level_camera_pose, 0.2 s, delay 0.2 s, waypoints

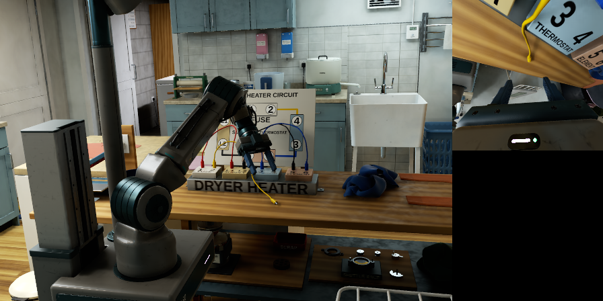R 102 449 1488, 29 72 -63, 90 1 43, 65. Base. Camera 556, -1 25 97, 100 5 0
R525612622529572437590501543065 B500500500

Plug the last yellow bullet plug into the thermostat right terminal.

R531617618550570449572500570065
